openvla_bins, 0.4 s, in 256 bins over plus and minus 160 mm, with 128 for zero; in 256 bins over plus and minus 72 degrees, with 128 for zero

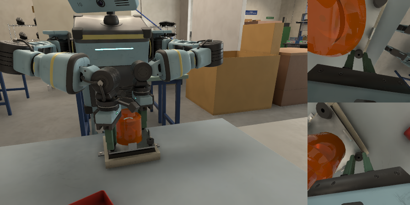R -135 132 662, 2 95 32, -10 32 -94, 23. L -44 81 811, 1 95 32, -35 -29 89, 24. Base. Camera 404, -1 -95 -31

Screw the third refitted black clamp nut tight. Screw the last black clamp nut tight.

128 128 128 129 211 155 0 128 128 128 129 211 156 0 128 128 128
